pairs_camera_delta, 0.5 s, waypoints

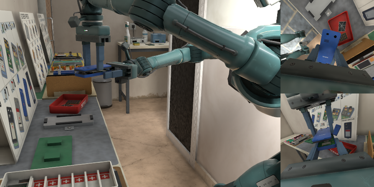R -130 -64 929, -66 19 -73, -75 -18 64, 49. L -147 -90 889, -1 97 25, -76 -17 63, 50. Base. Camera 286, 1 -96 -26

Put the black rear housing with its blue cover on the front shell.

R: position x=+0 y=+0 z=+0 grip=-12 | L: position x=+0 y=+1 z=+4 rotation rx=+0.2 ry=+0.2 rz=+0.3 grip=-13 | base forward=+0 left=+0 turn_left=+0.0
